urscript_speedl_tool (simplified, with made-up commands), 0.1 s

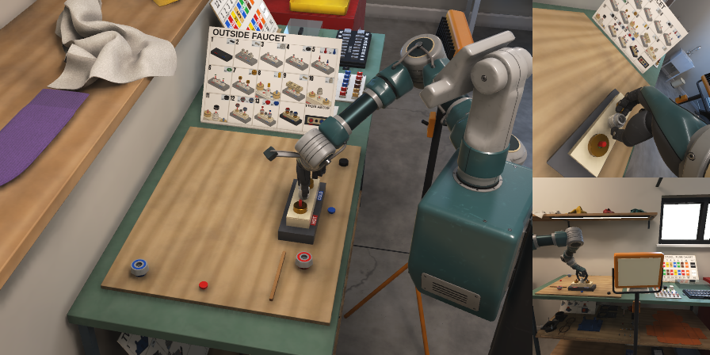R 96 1049 1341, 1 100 1, 0 -1 100, 29, tips 15 24 124, 24 69 125, 6 69 125, -10 41 63, -21 40 57. Base. Camera 1152, 0 60 80, 100 0 0

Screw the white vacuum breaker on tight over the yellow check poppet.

speedl(in_tool([0.004, 0.007, 0.001, 0.00, -0.02, -2.05]), a=5)
rq_move(179)
set_thumb([0.000, 0.000, 0.000])
set_index([0.000, 0.000, 0.000])
set_middle([0.000, 0.000, 0.000])
set_ring([0.000, 0.000, 0.000])
set_little([0.000, 0.000, 0.000])
set_base([0.000, 0.000, 0.00])
